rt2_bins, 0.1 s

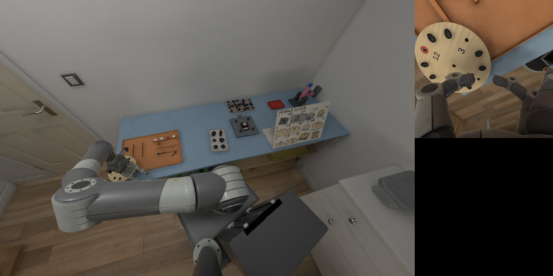R 551 370 68, 0 0 -100, -83 -55 1, 34, tips 0 -30 158, 30 125 157, 0 28 160, -30 125 157. Base. Head -34 57. Camera -1 118 939, 46 -31 -83, -56 -83 0

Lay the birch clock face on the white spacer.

0 128 128 128 128 128 128 198 128 128 128 128 128 128 128 128 128 128 128 128 128 128 128 128 128
